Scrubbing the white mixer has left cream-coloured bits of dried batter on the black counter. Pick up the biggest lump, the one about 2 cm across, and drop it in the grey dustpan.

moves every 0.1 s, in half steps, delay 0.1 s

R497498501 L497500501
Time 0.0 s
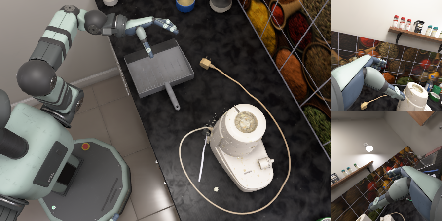C571 R471718245575483564562482423081t513490603i518589604m503590605r489590602e371719187 L495704373569538438428525435081t513510603i518411604m503411605r489410602e417681335

Lm500501500
Li498500500m500516499r500509501
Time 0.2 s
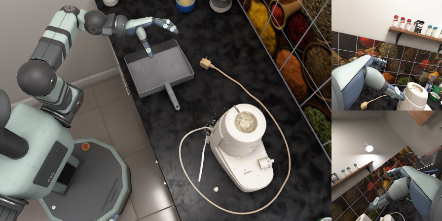C571 R471718245575483564562482423081t513490603i518589604m503590605r489590602e370719187 L495704373569538438428525435081t513510603i518411604m503411605r489410602e417681335

Li496500500m500537488r500536496
Li496500500m501547468r502554473
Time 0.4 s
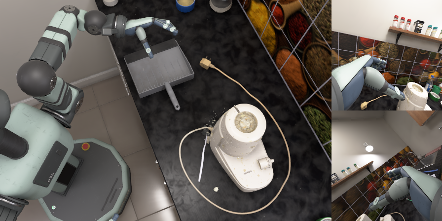C571 R471718245575483564562482423081t513490603i518589604m503590605r489590602e370719187 L494704373569538438428525435081t513510603i517411604m503415605r489412602e417681335

Li497500500m502535463r502544457
Lr502520462
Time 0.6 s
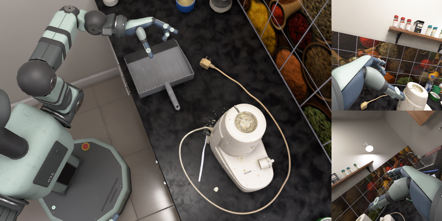C571 R471718245575483564562482423081t513490603i518589604m503590605r489590602e370719187 L494704373569538438428525435065t513510603i514411604m504455584r490457588e417681335

hold
Lm500501494r500501494
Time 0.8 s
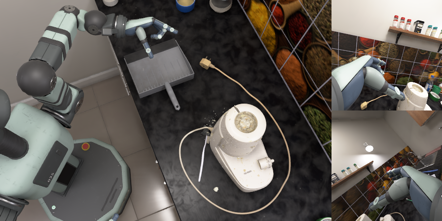C571 R471718245575483564562482423081t513490603i518589604m503590605r489590602e370719187 L494704373569538438428525435061t513510603i513411604m505463568r491467561e417681335

Lm500500496r500500496
L504508493504504500500t500497501i500503501m500500497r500499497
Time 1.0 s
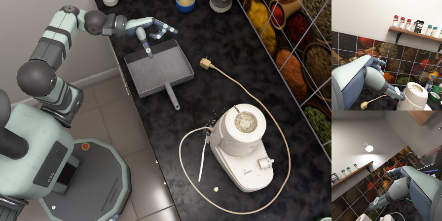C571 R471718245575483564562482423081t513490603i518589604m503590605r489590602e370719187 L494704373569538438428525435061t513511603i513411604m505464565r491467558e417681335

L515524478511510501500t500493501i500507501
L526544459518518501500t500491499i500510498e512500507
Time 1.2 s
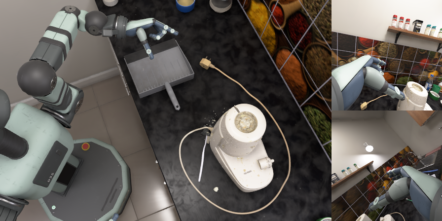C571 R471718245575483564562482423081t513490603i518589604m503590605r489590602e370719187 L495705372568539438427527437058t513509604i513413604m505464563r491466556e417681335

L532560444522524501500t500490494i500510493e509498512
L535568435527528502500t500489489i500509489e514498515
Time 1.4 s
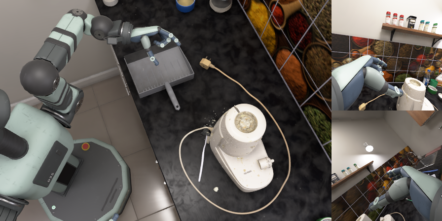C571 R471718245575483564562482423081t513490603i518589604m503590605r489590602e370719187 L498711367563544436422530445047t513502604i513421604m505464563r491466556e419681335

L536568433527528502500t500489488i500509489e522500515
L537568431527528502500t500490491i500509493e534504505
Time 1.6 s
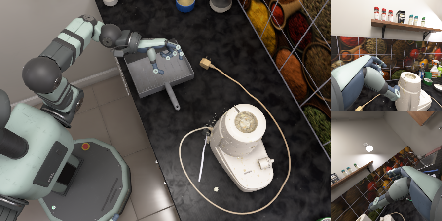C571 R471718245575483564562482423081t513490603i518589604m503590605r489590602e370719187 L502718359556551435417535456037t513495597i513428596m505464563r491466556e420681337

L536568433529528502500t501490496i501509497e535506506
L537568431529528502500t500499500i500501499m500500499r500500499e537508503
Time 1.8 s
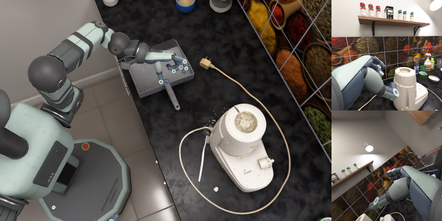C571 R471718245575483564562482423081t513490603i518589604m503590605r489590602e370719187 L506726352549557435413538468027t513489591i513433592m505464563r491466556e423681338

L537566431527528502500t500490498i501510497m500500498r500500498
L537564431527528502500t500498499i500503500m500499500r501500500
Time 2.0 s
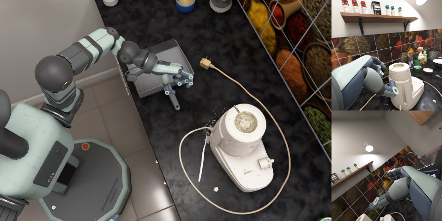C571 R471718245575483564562482423081t513490603i518589604m503590605r489590602e370719187 L509731347544563436411540478024t513486591i514436592m505464563r491466556e427682339

L538566430527528502500t500498499i500503500m500500501e546516487
L536566429529528502500t501492498i501508498m500500499r500500499e546520485
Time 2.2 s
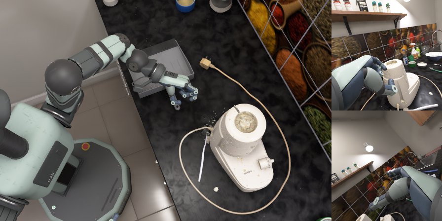C571 R471718245575483564562482423081t513490603i518589604m503590605r489590602e370719187 L512738340537569438409541491017t513482590i514441590m505463561r492466555e432684337

L536566429529528502500t500501500i500499500m500500501r499500500
L536566429527526502500t500502500
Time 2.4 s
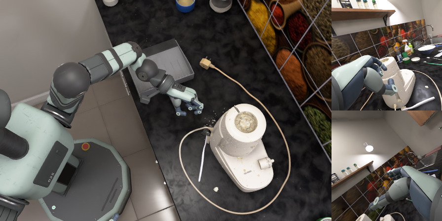C571 R471718245575483564562482423081t513490603i518589604m503590605r489590602e370719187 L517748330528577443409540508013t514479590i515444590m505463562r492466555e437686336

L537566427527526502500t500504501m500500501r500500501
L536566429527528502500
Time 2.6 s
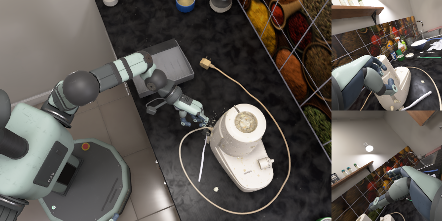C571 R471718245575483564562482423081t513490603i518589604m503590605r489590602e370719187 L521755323523583448410538520018t513482590i514440591m505463563r491466555e442689332

L536564429527528502500
L536566429527528502500
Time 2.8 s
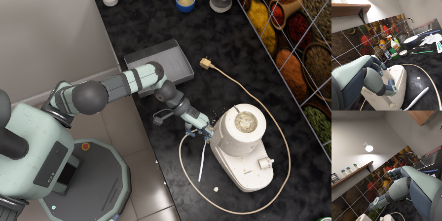C571 R471718245575483564562482423081t513490603i518589604m503590605r489590602e370719187 L525762315517588455412534533019t514482590i514439591m505463563r492466555e447693327

L536568429527528502500
L536570429527528502500e538548473
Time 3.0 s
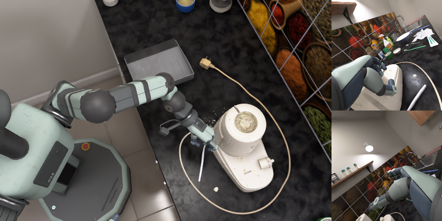C571 R471718245575483564562482423081t513490603i518589604m503590605r489590602e370719187 L528769308512592462416530545019t514482590i514439591m505463563r492466555e452698323

L535568430527528502500e536548477
L534568432528528500500
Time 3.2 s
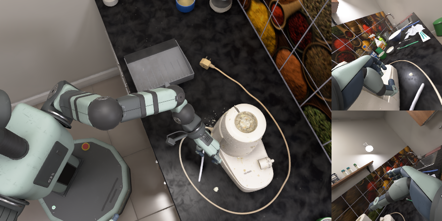C571 R471718245575483564562482423081t513490603i518589604m503590605r489590602e370719187 L532777300508595470421524556019t514482590i514439591m505463563r492466555e456703320

L534570432528526500500
L530570436527526502500
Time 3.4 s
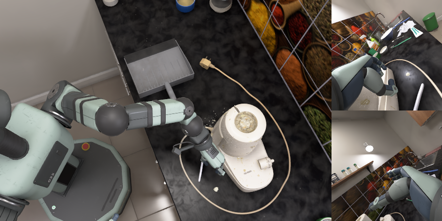C571 R471718245575483564562482423081t513490603i518589604m503590605r489590602e370719187 L536784294505598480427518566019t514482590i514439591m505463563r492466555e460708317

L525566448522522501500
R498498503 L517556462518518501500
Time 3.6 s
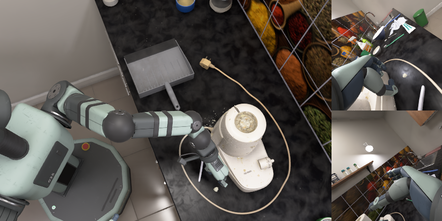C571 R471718245575483564562482423081t513490603i518589604m503590605r489590602e370719187 L539792287503599489434510574019t514482590i514439591m505463563r492466555e463715315

L511544476513514501500
L506528490509510501500
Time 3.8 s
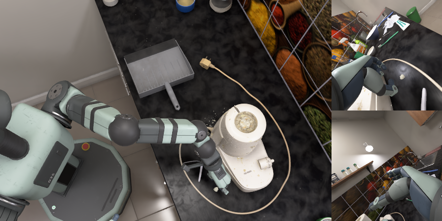C571 R471718245575483564562482423081t513490603i518589604m503590605r489590602e370719187 L541798284502600494438505578019t514482590i514439591m505463563r492466555e467721314

hold
hold
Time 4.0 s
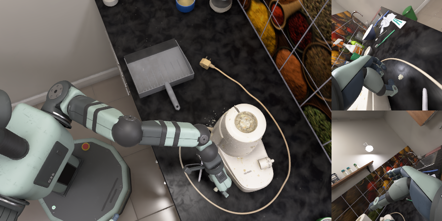C571 R471718245575483564562482423081t513490603i518589604m503590605r489590602e370719187 L541800283501600497441503580019t514482590i514439591m505463563r492466555e468725314

L496498502
hold
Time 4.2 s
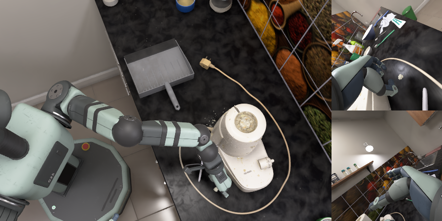C571 R471718245575483564562482423081t513490603i518589604m503590605r489590602e370719187 L541800283501600497441503580019t514482590i514439591m505463563r492466555e468725314

L496516502499500497500
L495542501
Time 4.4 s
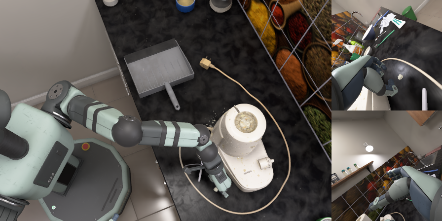C571 R471718245575483564562482423081t513490603i518589604m503590605r489590602e370719187 L541800283502600497441503580019t514482590i514439591m505463563r492466555e468725314

L493554500
L496544500
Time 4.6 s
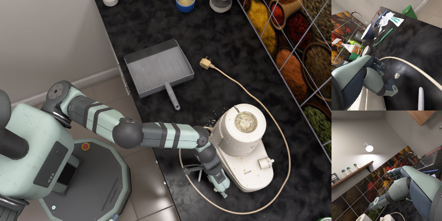C571 R471718245575483564562482423081t513490603i518589604m503590605r489590602e370719187 L541806283502600497441504580019t514482590i514439591m505463563r492466555e469727313

L497528501
L497510501501498498500
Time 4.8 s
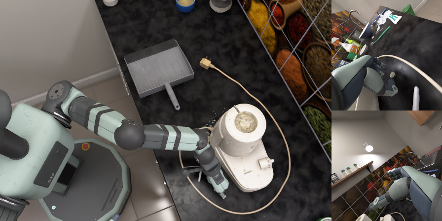C571 R471718245575483564562482423081t513490603i518589604m503590605r489590602e370719187 L541810282502600497441504580019t514482590i514439591m505463563r492466555e469729312

hold
hold
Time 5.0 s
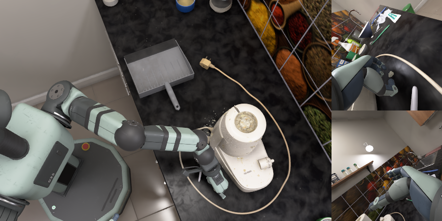C571 R471718245575483564562482423081t513490603i518589604m503590605r489590602e370719187 L540811282503600497440504580019t514482590i514439591m505463563r492466555e469730312

hold
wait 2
L497498505
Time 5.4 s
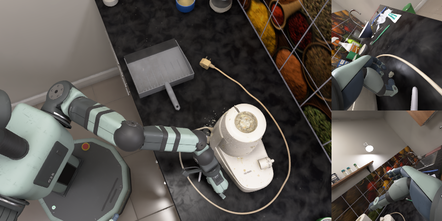C571 R471718245575483564562482423081t513490603i518589604m503590605r489590602e370719187 L540811282503600497440504580019t514482590i514439591m505463563r492466555e469730312

hold
L498498503
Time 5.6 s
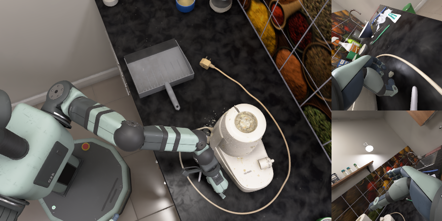C571 R471718245575483564562482423081t513490603i518589604m503590605r489590602e370719187 L540811283503600497440504580019t514482590i514439591m505463563r492466555e469730312

hold
hold
L504508498499502502500
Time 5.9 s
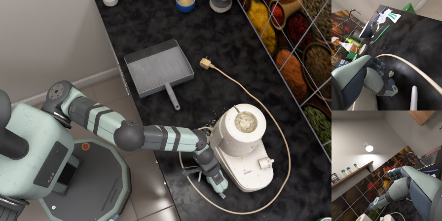C571 R471718245575483564562482423081t513490603i518589604m503590605r489590602e370719187 L540811283503600497440504580019t514482590i514439591m505463563r492466555e469729312

L510514494
L509520496
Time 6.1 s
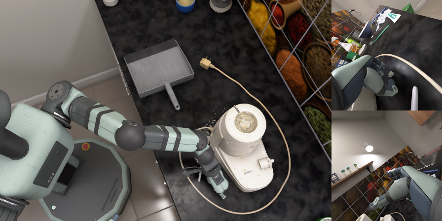C571 R471718245575483564562482423081t513490603i518589604m503590605r489590602e370719187 L541812282502600497440504580019t514482590i514439591m505463563r492466555e470730312

L505520499
L500518500
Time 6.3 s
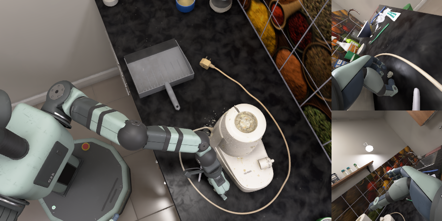C571 R471718245575483564562482423081t513490603i518589604m503590605r489590602e370719187 L542814282502600497441503580019t514482590i514439591m505463563r492466555e471733313

L499514502
hold
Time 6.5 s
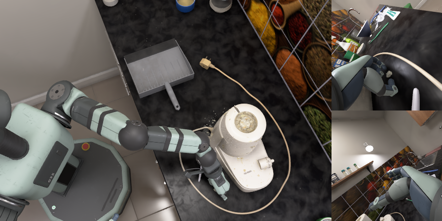C571 R471718245575483564562482423081t513490603i518589604m503590605r489590602e370719187 L542815282502600497440504580018t514482590i514439591m505463563r492466555e472734313

Lt500501501
Li500499501
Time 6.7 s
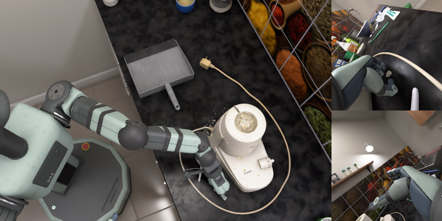C571 R471717245575483564562482423081t513490603i518589604m503590605r489590602e370719187 L542815282503600497441504580018t514482589i514439591m505463563r492466555e472734313

hold
Lt500500502i500501501
L497506501t500496501i500504500
L496502500
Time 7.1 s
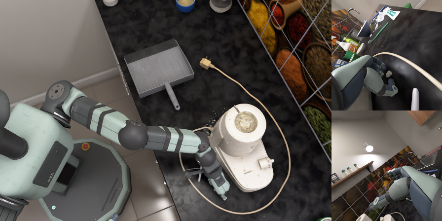C571 R471718245575483564562482423081t513490603i518589604m503590605r489590602e370719187 L542815282503600497441504580018t514482589i514439591m505463563r492466555e472734313

L496504500i501505500
L496508500t501496501i500504501
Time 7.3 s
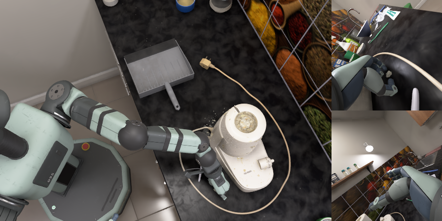C571 R471718245575483564562482423081t513490603i518589604m503590605r489590602e370719187 L542815282502600497440503580016t513481590i514442591m505463563r492466555e472734313

Li500504501
L497508501i500505500
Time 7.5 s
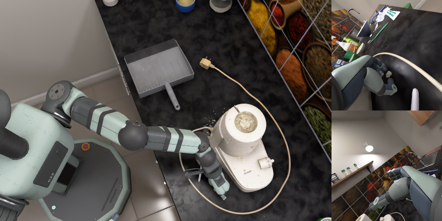C571 R471718245575483564562482423081t513490603i518589604m503590605r489590602e370719187 L542815281502600497440504580013t513480590i515444591m505463563r492466555e472734313

Lt501497500
Lt501496500i501505500
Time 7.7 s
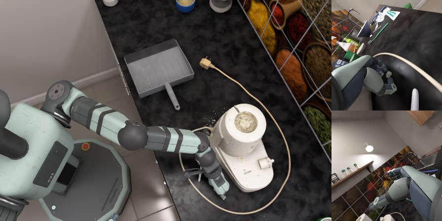C571 R471718245575483564562482423081t513490603i518589604m503590605r489590602e370719187 L542815281503600497441504580011t513478590i515446592m505463563r492466555e472734313

Li501505500
Lt501496501
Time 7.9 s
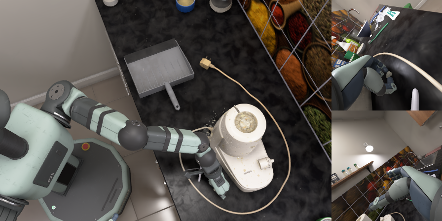C571 R471718245575483564562482423081t513490603i518589604m503590605r489590602e370719187 L542815281503600497441504580008t514477590i515449591m505464562r492466555e472734313

Lt501496501i500504501
Lt501500500i500501500
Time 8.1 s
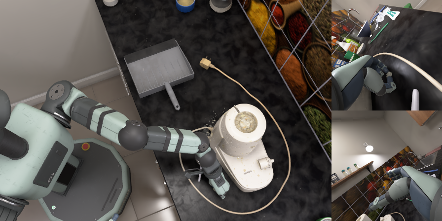C571 R471718245575483564562482423081t513490603i518589604m503590605r489590602e370719187 L542815281503600497441504580005t514475590i516451591m505464563r492466555e472734313

Lt501499499i500501499m500500498r500500498
Lm500500497
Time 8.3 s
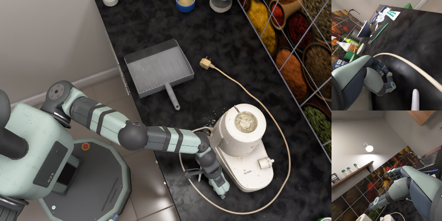C571 R471718245575483564562482423081t513490603i518589604m503590605r489590602e370719187 L542815281503600497441504580005t514475590i516452591m505463562r492466555e472734313

Lt500498500i500502500r500500497
L496506502m500500497
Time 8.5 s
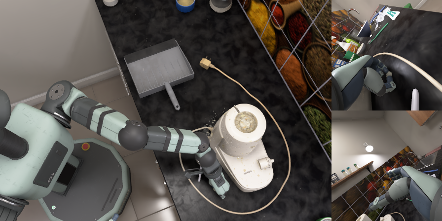C571 R471718245575483564562482423081t513490603i518589604m503590605r489590602e370719187 L542815281503600497441504580005t514475589i516451591m505463560r492466554e472734313

L496498502
L496490502
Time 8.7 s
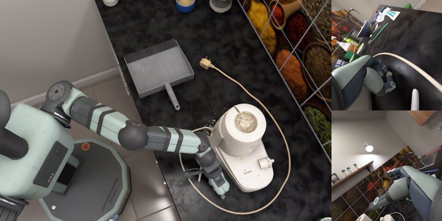C571 R471718245575483564562482423081t513490603i518589604m503590605r489590602e370719187 L542815281503600497441504580004t514474590i515451591m505463559r492466552e472734313

L497482501m500500499r500499499
L497474501i501503498
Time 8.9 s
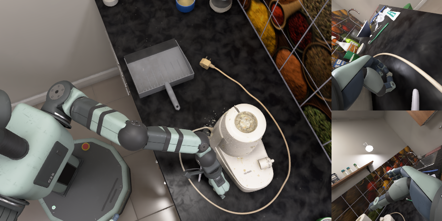C571 R472718245575483564562482423081t513490603i518589604m503590605r489590602e370719187 L542814281502600497441504580004t514474590i515451592m505463558r492466552e471733313

L496470502
L498470503
